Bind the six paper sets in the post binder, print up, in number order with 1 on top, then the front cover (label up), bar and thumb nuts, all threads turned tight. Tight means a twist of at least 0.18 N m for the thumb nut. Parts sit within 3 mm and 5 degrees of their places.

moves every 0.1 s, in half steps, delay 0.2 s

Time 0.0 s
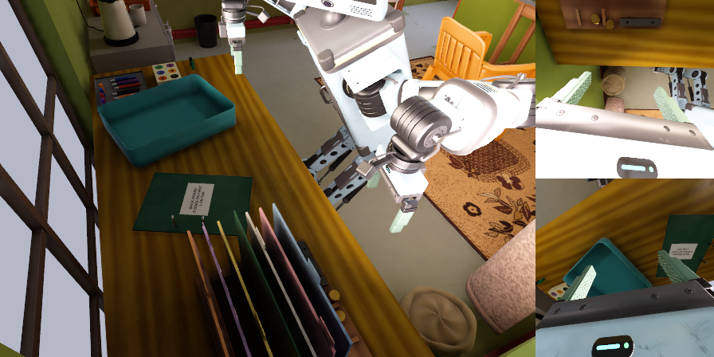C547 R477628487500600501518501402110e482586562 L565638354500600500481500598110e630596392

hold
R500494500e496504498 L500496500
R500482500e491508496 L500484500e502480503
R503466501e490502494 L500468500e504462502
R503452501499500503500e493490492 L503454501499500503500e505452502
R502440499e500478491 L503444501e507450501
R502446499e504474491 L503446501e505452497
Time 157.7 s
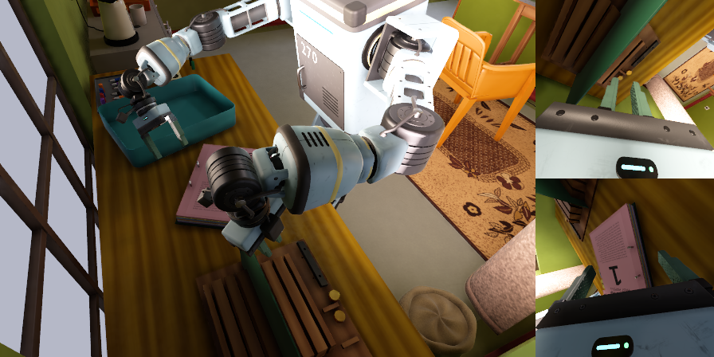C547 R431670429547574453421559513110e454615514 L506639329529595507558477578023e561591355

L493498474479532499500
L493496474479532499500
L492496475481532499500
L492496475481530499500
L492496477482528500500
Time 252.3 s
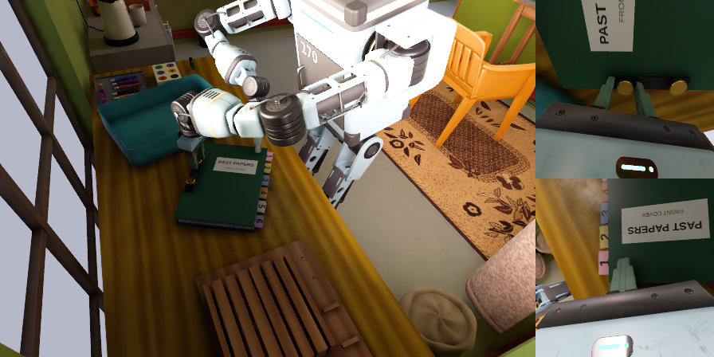C547 R495694457504582443400500494000e450626549 L446691438500600500467500406035e511617401

L500500500500432500500
L500500500501402497500e499500498
L500500500501392497500
L498500501501390497500
L498500501502390499500
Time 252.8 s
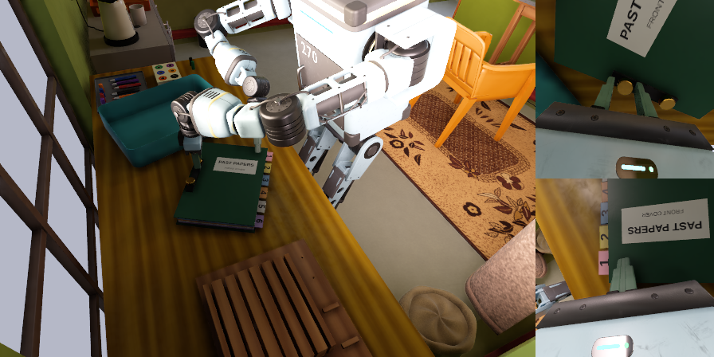C547 R495694457504582443400500494000e450626549 L446691438500600500519500402035e511617401

L499502498501392497500e502502499
L501502497501392497500
L500500500499390498500
L501500502499390498500
L498500501501390497500e501504502
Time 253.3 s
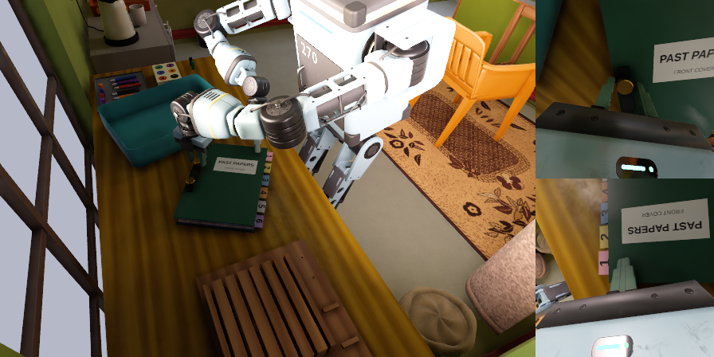C547 R495694457504582443400500494000e450627549 L446691438500600500594500465035e511619401

L499500498501390497500
L500500500501392497500
L500500500502392499500
L500500500500390500500e503506501
L500500500501390497500
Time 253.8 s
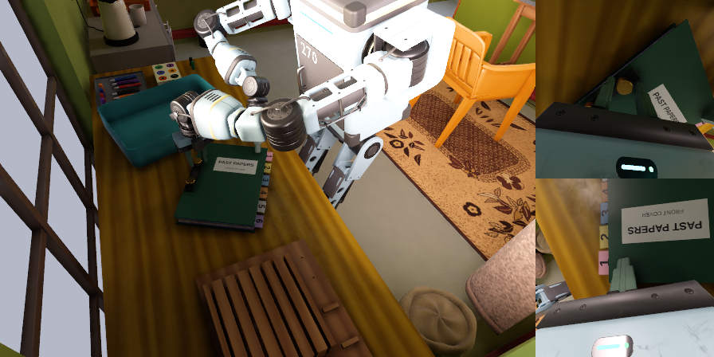C547 R495694457504582443400500494000e450627549 L446691438500600500579500562035e512621401

L498500501501392497500
L500504500501392497500e501508502
L500500500502390499500
L499498498500390500500
L500500500501390497500
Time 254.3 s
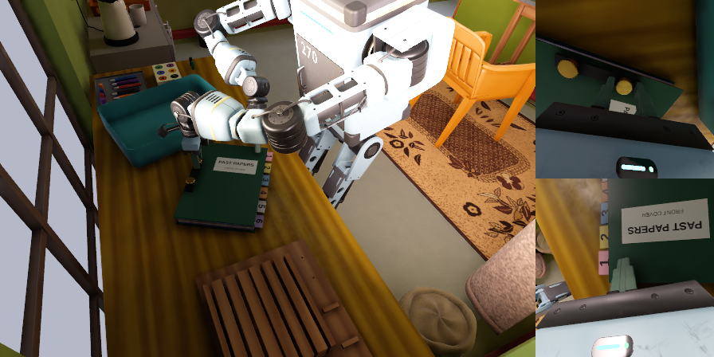C547 R495694457504582443400500494000e450627549 L446691438500600500489500599035e512623402

L500500500501392497500e502508504
L500502500501392497500
L498500501502390499500
L500502500502390499500
L499500498501392497500e504508503
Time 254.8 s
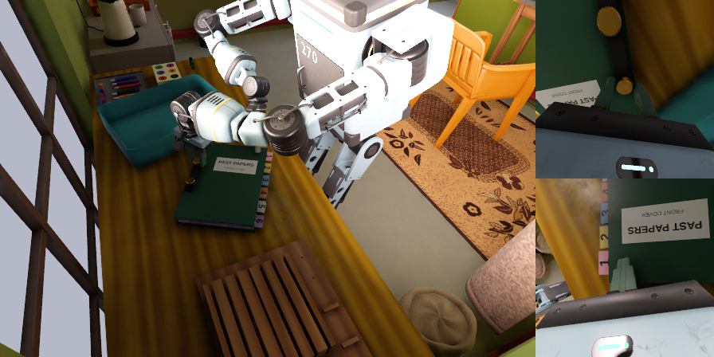C547 R495694457504582443400500494000e450627549 L446691438500600500409500542035e513626402

L499500498501392497500
L500500500499390498500
L501502502499414498500
L498500501500458500500
hold
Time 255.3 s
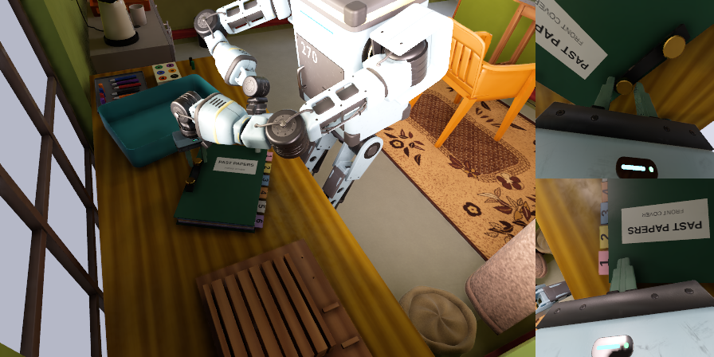C547 R495694457504582443400500494000e450627549 L446691438500600500416500446035e515630404

hold
L500500500500502500465
hold
hold
hold
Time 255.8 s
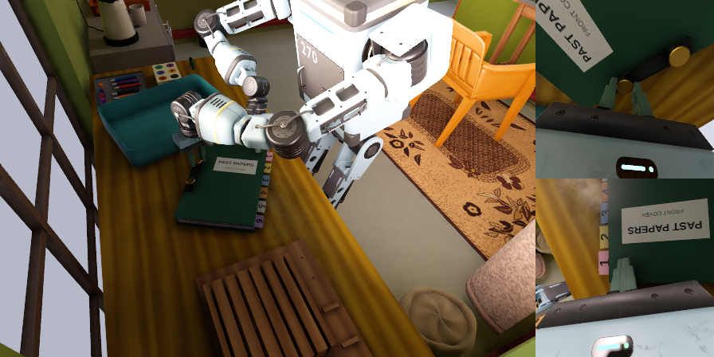C547 R495694457504582443400500494000e450627549 L446691438500600500421500438026e515631404

L499500498500524500500e497490495
L499500498500566500500
L499500498499598503500
L499500498499608503500
L499500498499608503500e496484493
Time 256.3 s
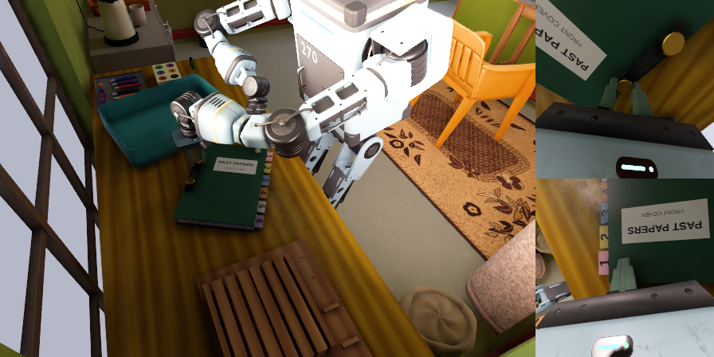C547 R495694457503582443400500494000e450627549 L446691438500600500410500457025e514629403

L499500498500608504500
L499500498500610504500
L497500499500610504500
L498502501500608504500e498486492
L498502501501608506500
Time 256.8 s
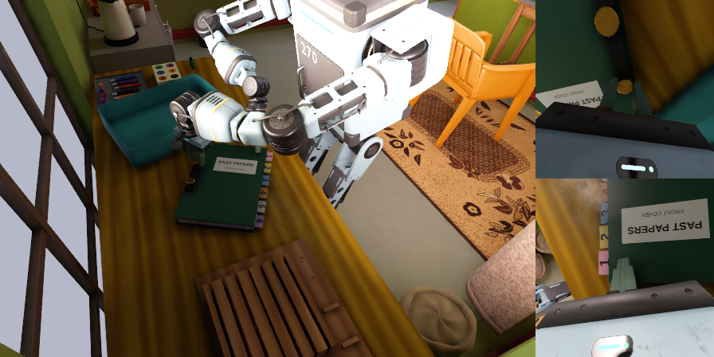C547 R495694457504582443400500494000e450627549 L446691438501600500422501563025e513626403

L498502501502610504500
L498502501502610504500
L498502501502608504500e500488496
L498502501501608502500
L498502501501610502500
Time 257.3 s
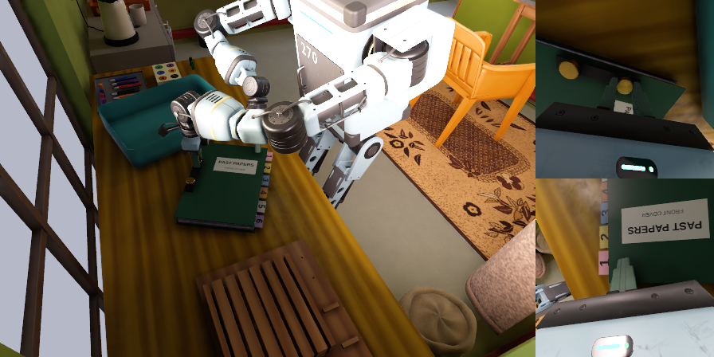C547 R495694457503582443400500494000e450627549 L446691438500600499512501599025e512624402

L498502501501610502500
L498502501501608502500
L499502503500608504500e497490495
L499502503500610504500
L499502503500610504500
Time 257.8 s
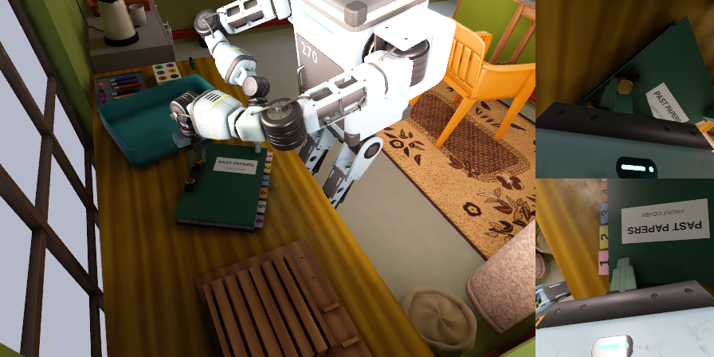C547 R495694457503582443400500494000e450626549 L446691438501600500586500551025e512621402

L499502503500608504500
L499502503500608504500e498492496
L499502503500610504500
L501502502502610504500
L501502502502610504500
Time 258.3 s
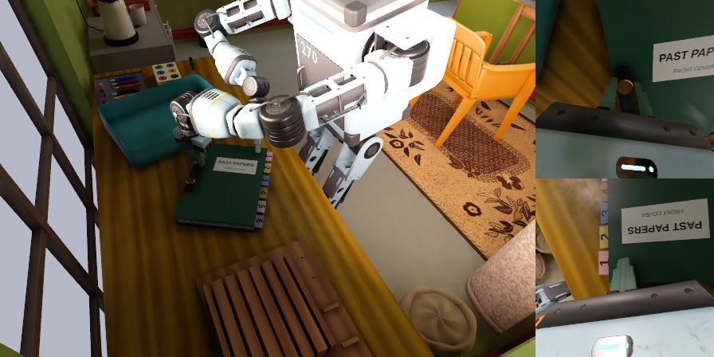C547 R495694457504582443400500494000e450627549 L446691438501600499584499446025e511619402

L501502502502610504500e500492496
L501502502502608504500
L501502502502608504500
L501502502503586501500
L501502502503542501500
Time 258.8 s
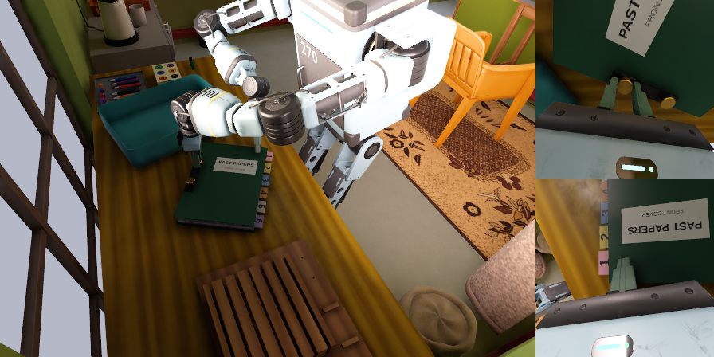C547 R495694457504582443400500494000e450626549 L446691438500600499498499400025e510617402

hold
hold
L501502502502500499510
hold
hold
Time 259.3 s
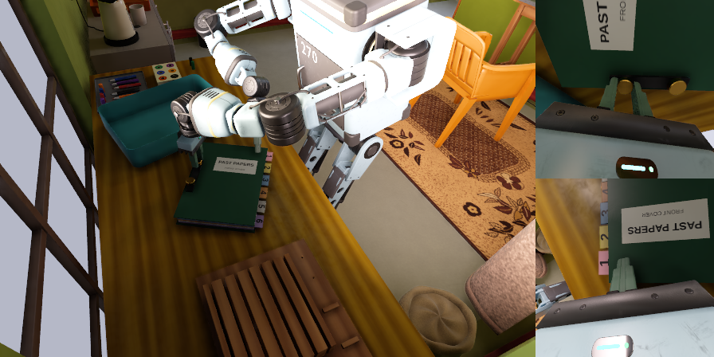C547 R495694457504582443400500494000e450626549 L446691438500600499469499405025e511617401

hold
L499500498500492500500
L499500498500454500500
L500500500500414500500e499498498
L500500500501396497500
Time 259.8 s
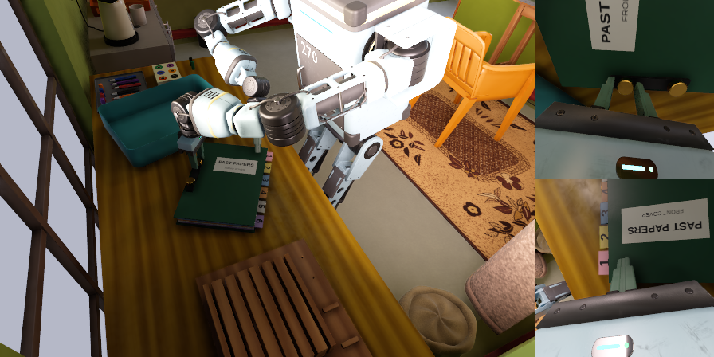C547 R495694457504582443400500494000e450627549 L446691438500600500475500403035e511617401

L500500500501392497500
L500502500501390497500
L500502500501390497500e502504499
L499500498499392498500
L499500498499392498500
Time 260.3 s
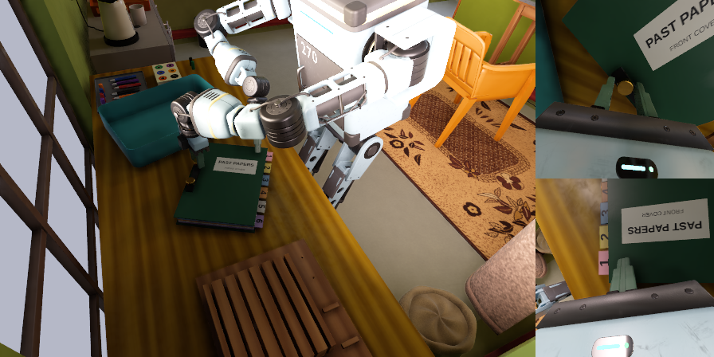C547 R495694457504582443400500494000e450627549 L446691438500600500566500425035e511619401

L500500500502392499500
L500500500502392499500e502504499
L500500500501390497500
L498500501501390497500
L500502500501392497500e501506502
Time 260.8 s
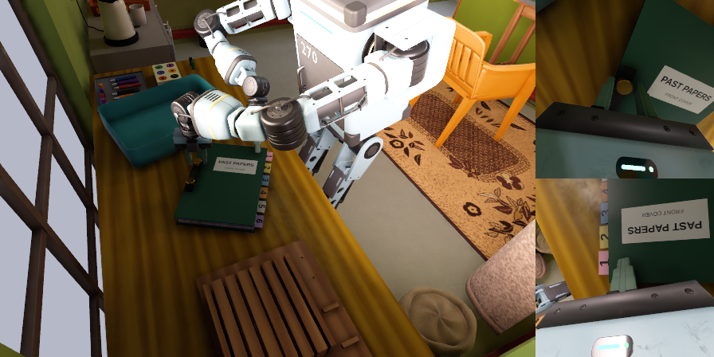C547 R495694457503582443400500494000e450627549 L446691438500600500599500517035e512620401

L500502500499392498500
L500500500499392498500
L500500500502392499500
L500500500502392499500e502506499
L500502500501390497500
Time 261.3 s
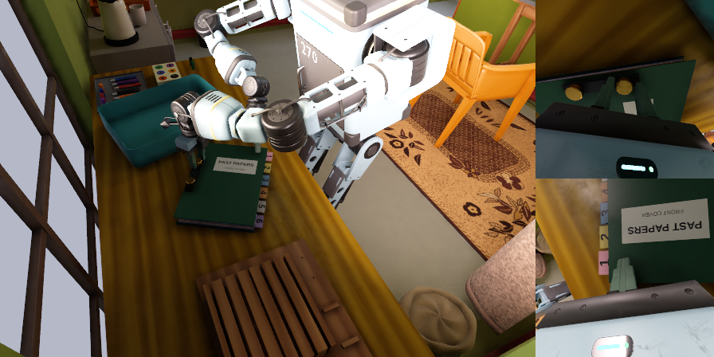C547 R495694457504582443400500494000e450627549 L446691438500600500538500593035e512622402

L498500501501390497500
L500500500502392499500
L500500500502392499500e502508499
L499502498501390497500
L497500499501390497500
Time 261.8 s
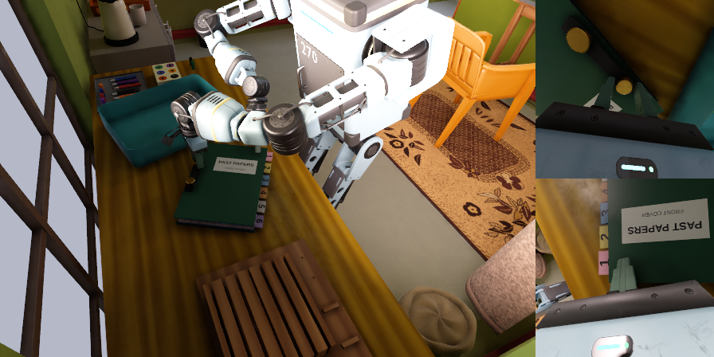C547 R495694457504582443400500494000e450627549 L446691438499600500441500581035e513625402

L500500500501392497500
L500500500499392498500e503510501
L500500500500392500500
L500500500502392499500
L499500498501398497500e505510504
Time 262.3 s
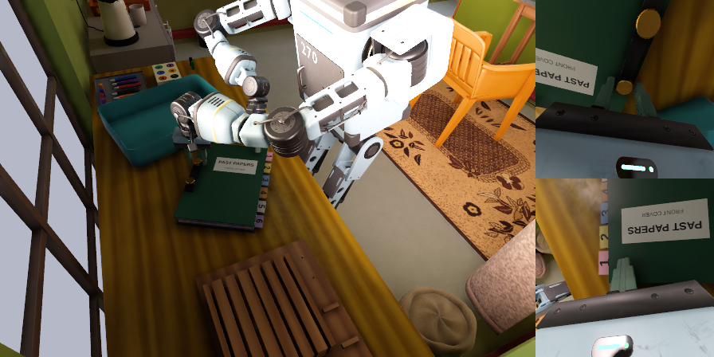C547 R495694457504582443400500494000e450627549 L446691438500600500400500492035e514628403

L500502500499436498500
L498500501500476500500
L500500500
L500500500500502500465
hold
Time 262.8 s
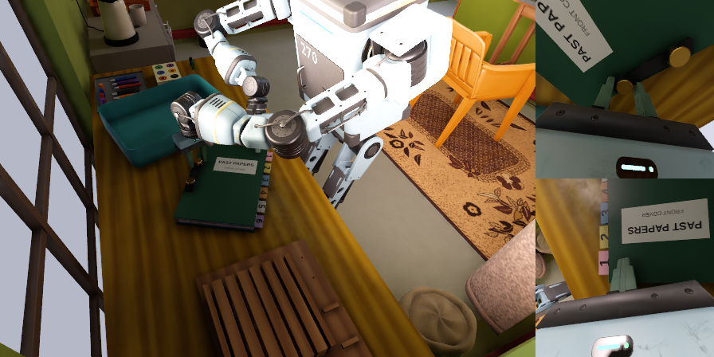C547 R495694457504582443400500494000e450627549 L446691438500600500422500438035e514630404

hold
hold
L499500498500506500500
L499500498500544500500
L500500500499586503500
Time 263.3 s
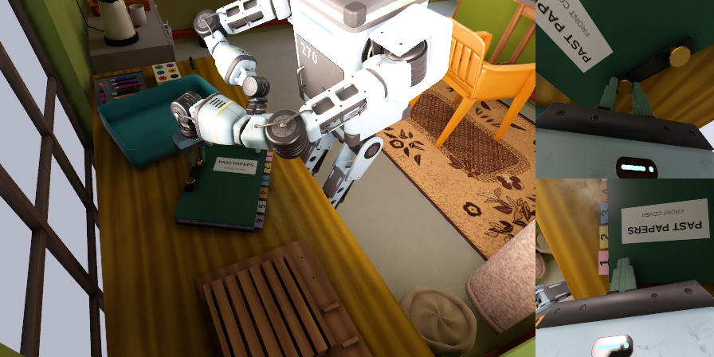C547 R495694457504582443400500494000e450627549 L446691438500600500421500439025e514630403

L500500500499606503500e497484495
L500500500499608503500
L500500500500608504500
L500500500500608504500
L498500501500610504500e498486492
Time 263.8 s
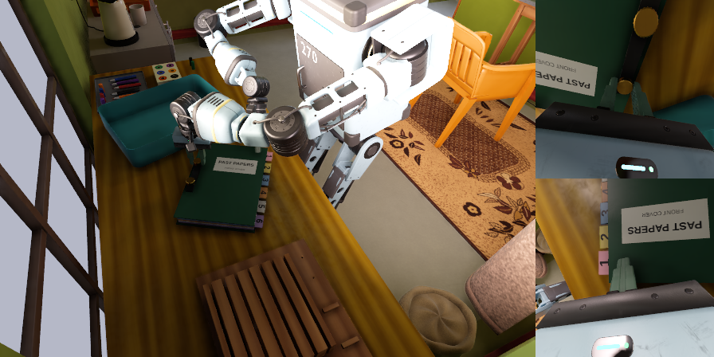C547 R495694457504582443400500494000e450627549 L446691438501600500401501516025e514628403

L498500501500610504500
L498500501500610504500
L498500501502608504500e498488492
L498502501502608504500
L498502501502610504500
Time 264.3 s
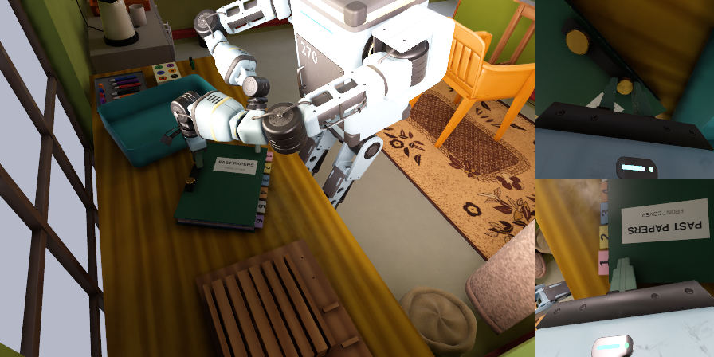C547 R495694457503582443400500494000e450627549 L446691438500600499462501593025e513625403

L498502501501610502500
L498502501501608502500e498490496
L498502501501608502500
L498502501501608502500
L498502501499610503500
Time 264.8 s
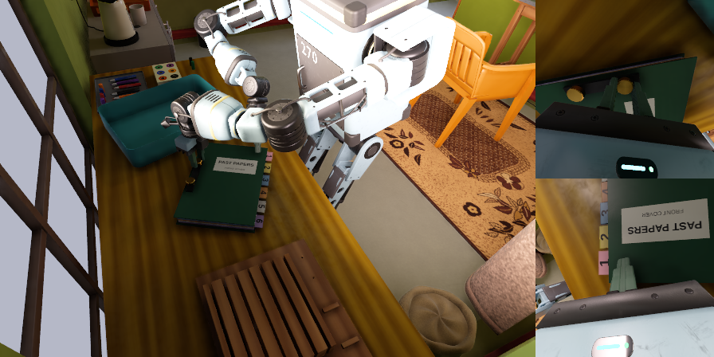C547 R495694457503582443400500494000e450627549 L446691438500600500550500587025e512622402

L499502503499610503500e499490498
L499502503500608504500
L499502503500608504500
L499502503500610504500
L499502503502610504500e500490496
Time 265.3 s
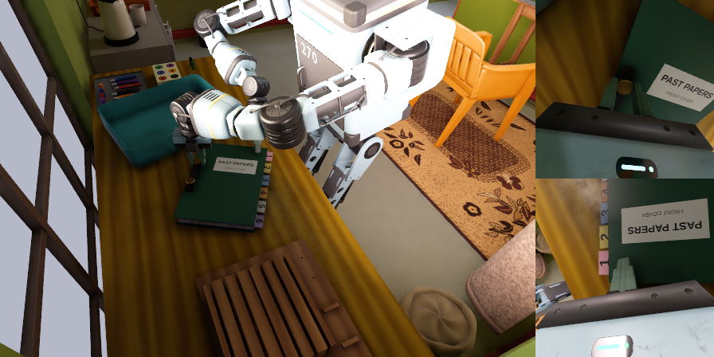C547 R495694457504582443400500494000e450627549 L446691438501600500600499493025e511620402

L501502502502610504500
L501502502502610504500
L501502502502608504500
L501502502502608504500e501494497
L501502502501610502500
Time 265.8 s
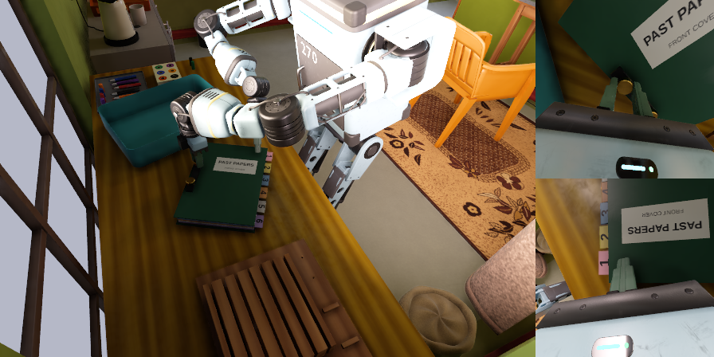C547 R495694457504582443400500494000e450627549 L446691438500600499546499411025e511618402

L501502502501602502500
L501502502503564501500
hold
hold
hold
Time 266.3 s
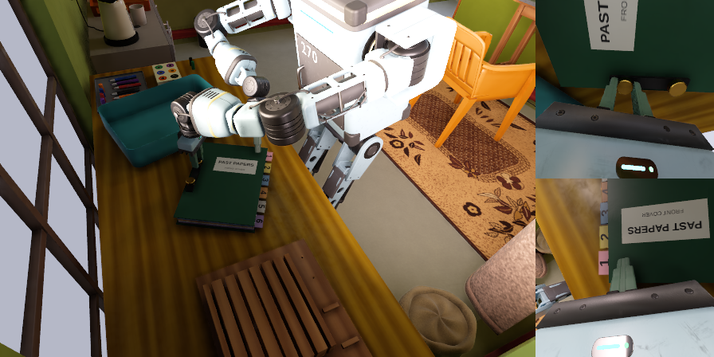C547 R495694457504582443400500494000e450626549 L446692438500600499470499405025e511617402

L501502502502500499510
hold
hold
hold
L499500498500474500500
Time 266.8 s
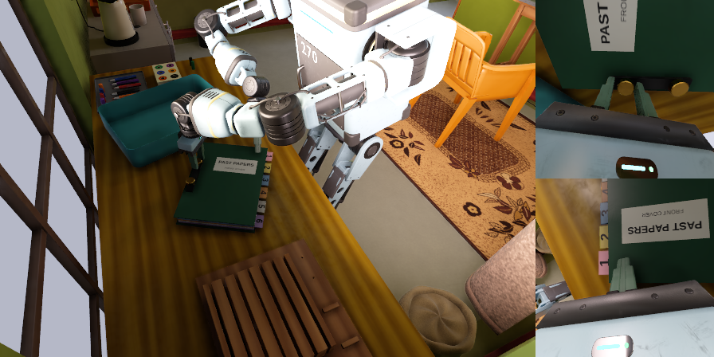C547 R495694457504582443400500494000e450626549 L446692438500600500469500405035e511617402

L499500498500432500500e498498496
L500500500500402500500
L500500500501392497500
L500500500501392497500
L500500500501392497500e501502502
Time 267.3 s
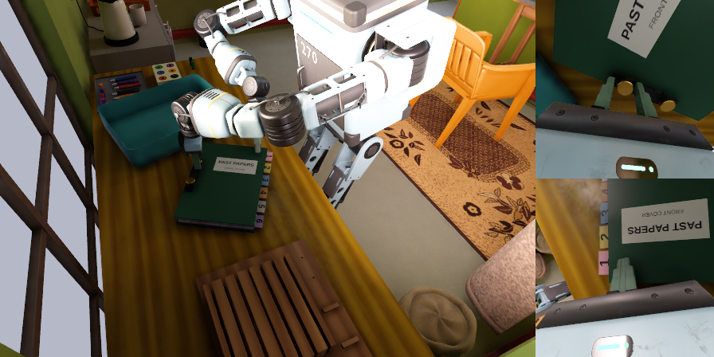C547 R495694457504582443400500494000e450627549 L446692438499600500522500402035e511617401

L500500500501390497500
L499500498499390498500
L500502500499392498500
L500500500502392499500e502502499
L500500500502390499500
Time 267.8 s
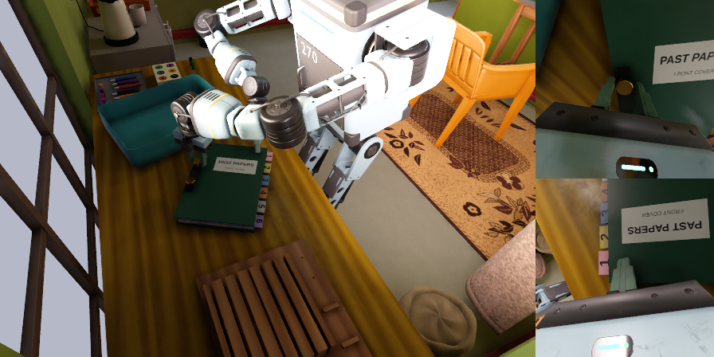C547 R495694457504582443400500494000e450627549 L446692438500600500594500467035e511619402

L499500498501390497500
L500502500501392497500
L500500500501392497500e499506498
L500500500499392498500
L500500500499390498500
